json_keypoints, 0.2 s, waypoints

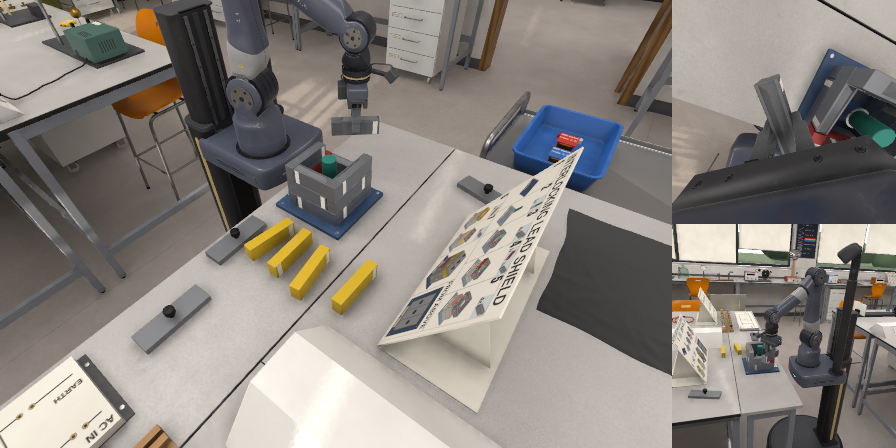R 336 93 147, -1 0 -100, 63 -78 0, 25. Base. Camera 820 -595 644, -44 54 -72, 79 61 -3
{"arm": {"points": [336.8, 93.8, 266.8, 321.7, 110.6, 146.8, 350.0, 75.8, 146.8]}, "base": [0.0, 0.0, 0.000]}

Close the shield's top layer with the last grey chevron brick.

{"arm": {"points": [342.9, 57.6, 295.5, 338.9, 66.0, 175.4, 346.6, 47.6, 175.5]}, "base": [0.1, 0.0, 0.000]}
